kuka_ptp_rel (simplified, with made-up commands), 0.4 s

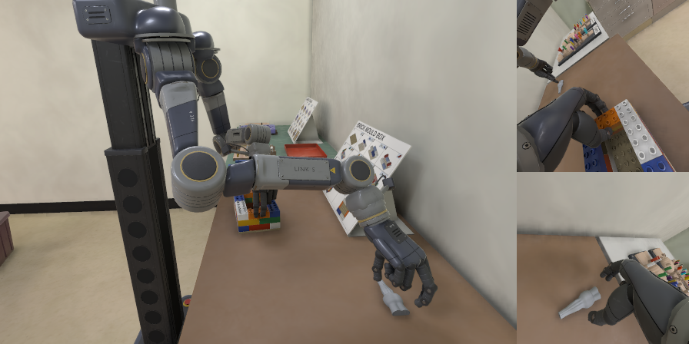R joints 62 51 -85 72 16 -67 72, 549 -425 53, 0 0 -100, 64 -77 0, 71, tips 15 4 124, 23 90 126, 6 90 125, -10 40 66, -22 39 60. L joints 36 16 -94 104 30 -68 -19, 266 -98 65, -4 0 -100, -17 99 0, 25, tips 14 -26 124, 23 -66 125, 5 -67 124, -10 -43 56, -22 -42 51. Torso joints 638. Base. Camera 293 -917 465, -2 95 -32, 100 1 -3

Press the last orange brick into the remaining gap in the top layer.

R: PTP_REL {A1 -0.36, A2 -0.97, A3 -0.43, A4 -1.70, A5 -0.68, A6 2.23, A7 -0.36}
L: GRIP(10.6)
